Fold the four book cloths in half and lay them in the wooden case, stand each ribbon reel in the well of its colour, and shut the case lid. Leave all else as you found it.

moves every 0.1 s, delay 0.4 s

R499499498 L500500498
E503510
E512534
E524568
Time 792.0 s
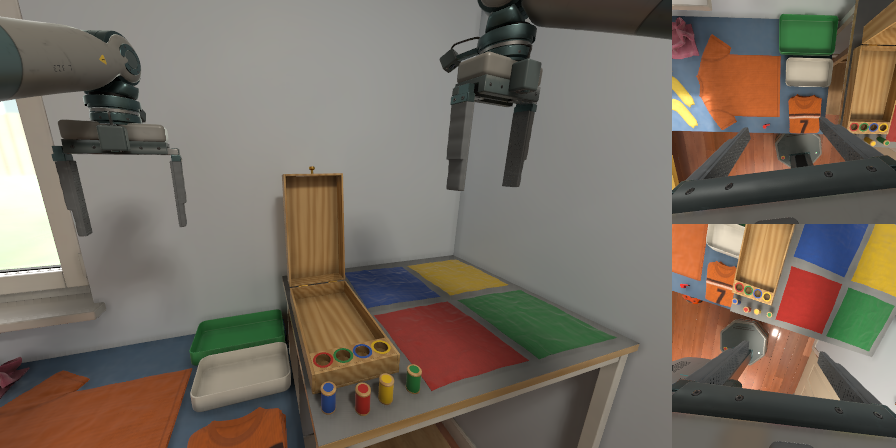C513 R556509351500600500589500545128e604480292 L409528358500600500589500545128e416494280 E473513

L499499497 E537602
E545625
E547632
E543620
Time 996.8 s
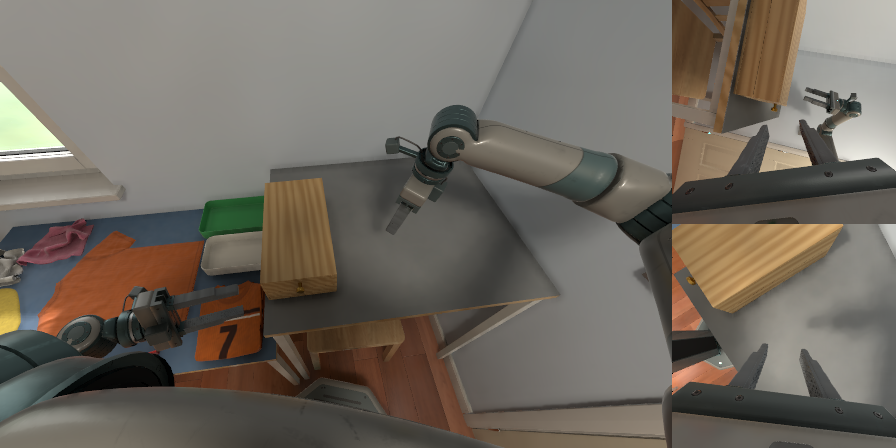C552 R535625350486599509553500585059e621569309 L443634303593515534502407536060e373618196 E510552

hold
hold
hold
hold
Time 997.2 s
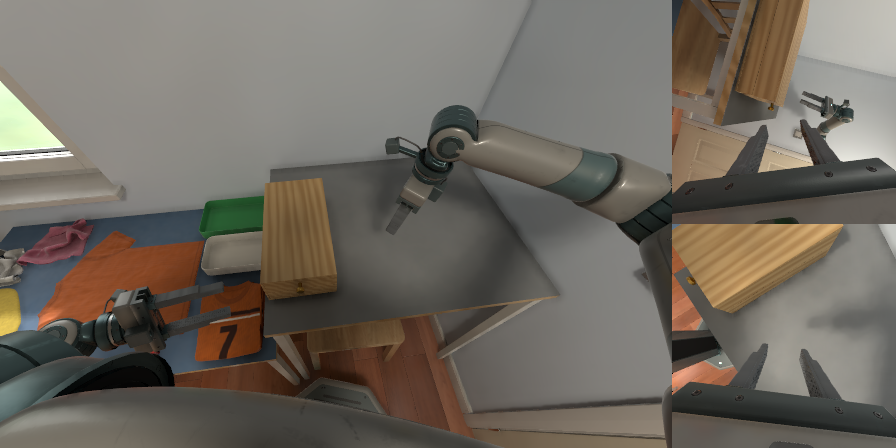C552 R535625350486599509553500585059e621569309 L438631302592515536499409541060e374617193 E510552

hold
hold
hold
hold
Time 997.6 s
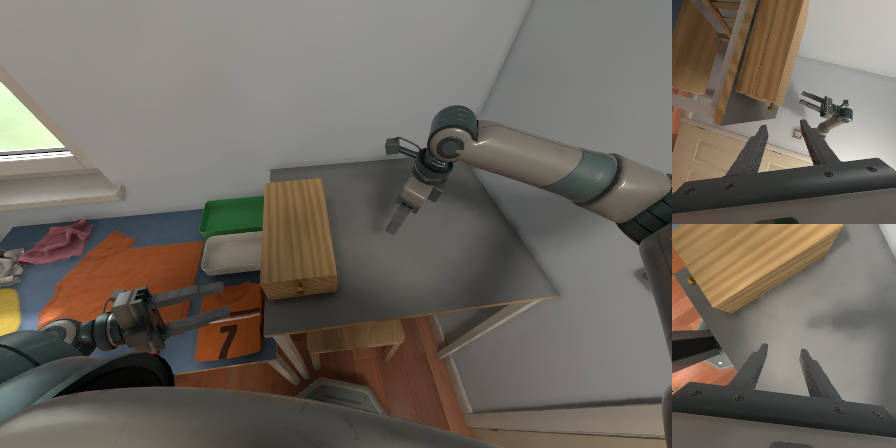C552 R535625350486599509553500585059e621569309 L438631302592515536498409541060e375617193 E510552

hold
hold
hold
hold
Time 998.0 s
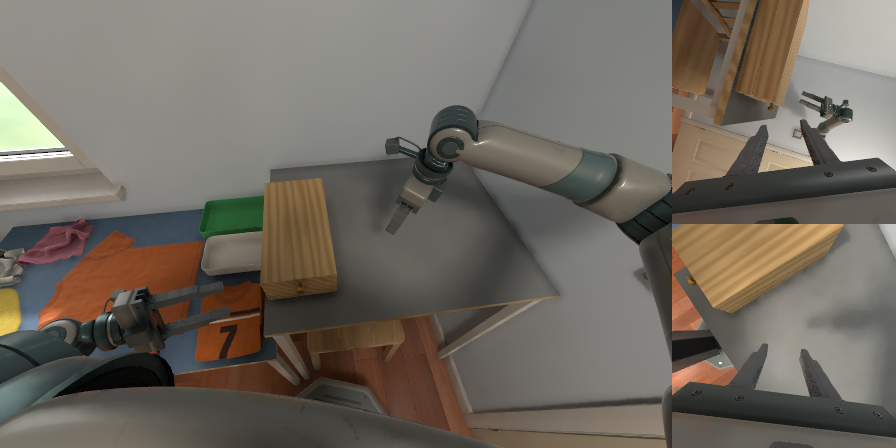C552 R535625350486599509553500585059e621569309 L438631302592515536498409541060e375617193 E510552

done
